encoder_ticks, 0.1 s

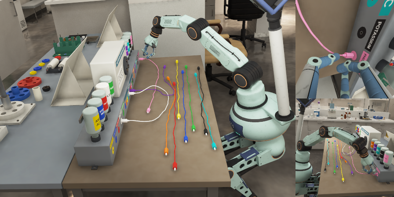R joints 69 45 48 37 64 -40, 385 -638 71, 44 -17 -88, 69 -55 46, 21, tips 0 -23 147, -10 -5 127, -18 11 146. Torso joints 12. Base. Camera 819 1266 767, -19 -86 -47, -96 26 -9
2831,2556,2597,2464,2781,1589,21,0,-23,147,-10,-5,127,-18,11,146,12,0,0,2048

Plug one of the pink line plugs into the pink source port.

2830,2564,2579,2455,2796,1422,20,0,-22,147,-10,-5,127,-18,11,146,12,0,0,2048
